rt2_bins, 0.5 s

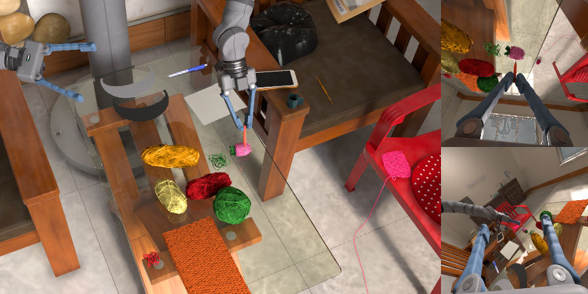R 454 -257 331, 68 73 -7, 66 -65 -39, 124. L 672 96 118, 51 -11 -86, 22 97 0, 6. Camera 1523 -622 1465, -48 37 -80, 56 83 4

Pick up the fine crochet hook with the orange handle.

0 128 128 128 128 128 128 0 108 130 128 128 128 126 255
